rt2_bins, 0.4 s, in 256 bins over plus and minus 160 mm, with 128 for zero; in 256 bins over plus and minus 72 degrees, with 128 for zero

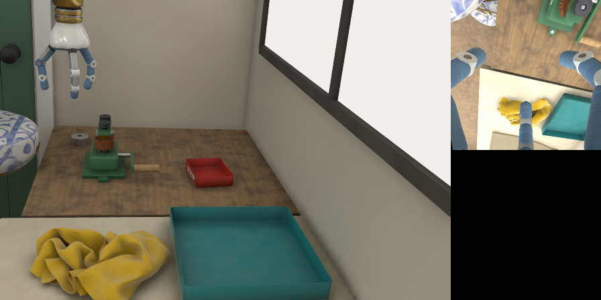R 324 -88 251, 0 -1 -100, 97 -25 0, 91, tips 0 -59 147, 44 26 147, -44 26 147. Base. Camera 444 -1360 586, 19 92 -35, 98 -17 8

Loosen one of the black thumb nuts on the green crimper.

0 141 170 116 128 128 41 150 128 137 128 118 122 128 138 122 128 128 128 128
